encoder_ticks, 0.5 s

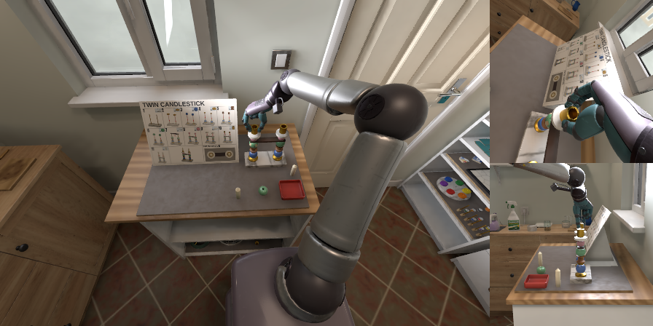R joints 29 42 40 77 11 57 -77, 607 66 229, -1 0 -100, 31 95 -1, 22, tips 15 27 124, 24 63 125, 6 65 125, -10 43 56, -22 41 51. Torso joints 704. Base. Head -4 52. Camera 17 147 753, 62 -4 -78, -7 -100 0
2382,2520,2501,2922,2178,2700,1169,22,15,27,124,24,63,125,6,65,125,-10,43,56,-22,41,51,704,0,0,2048,2002,2635

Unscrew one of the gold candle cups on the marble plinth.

2271,2710,2559,2601,2022,3151,799,7,14,36,122,23,60,124,6,60,124,-10,42,56,-21,41,51,704,0,0,2048,2002,2635
